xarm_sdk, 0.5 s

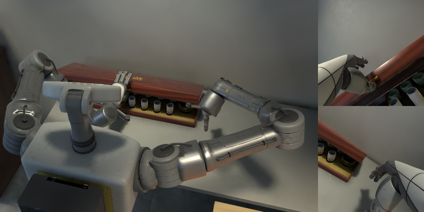R 576 -313 162, 0 0 -100, 100 -8 0, 90, tips 10 -2 134, 26 104 136, 7 104 135, -11 43 71. L 662 84 145, 72 0 -70, -69 -1 -72, 69, tips 19 -54 132, 27 -138 121, 6 -140 128, -15 -139 120. Base. Camera -555 -356 1382, 68 16 -72, 24 -97 2
right.set_servo_cartesian([576.3, -313.1, 161.7, 179.9, -0.3, 85.3])
right.set_gripper_position(736)
right.move_thumb(10.0, -1.8, 133.9)
right.move_index(25.9, 104.2, 135.6)
right.move_middle(7.1, 104.2, 135.4)
right.move_ring(-10.8, 43.3, 71.2)
left.set_servo_cartesian([661.8, 83.8, 145.0, -134.0, -0.1, -89.6])
left.set_gripper_position(562)
left.move_thumb(19.3, -54.2, 132.2)
left.move_index(27.1, -138.2, 121.3)
left.move_middle(6.1, -139.8, 128.1)
left.move_ring(-15.0, -139.3, 120.0)
base.move(0.0, 0.0, 0.0)

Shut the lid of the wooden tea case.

right.set_servo_cartesian([576.5, -313.0, 161.8, 179.9, -0.3, 85.3])
right.set_gripper_position(738)
right.move_thumb(9.5, -2.7, 133.9)
right.move_index(25.9, 104.3, 135.6)
right.move_middle(7.1, 104.4, 135.4)
right.move_ring(-10.8, 43.6, 70.6)
left.set_servo_cartesian([645.2, 83.3, 106.1, -138.2, 0.3, -89.6])
left.set_gripper_position(616)
left.move_thumb(18.2, -47.5, 133.6)
left.move_index(27.1, -140.1, 119.4)
left.move_middle(6.1, -144.4, 126.0)
left.move_ring(-14.9, -138.7, 120.2)
base.move(0.0, -0.1, 0.0)
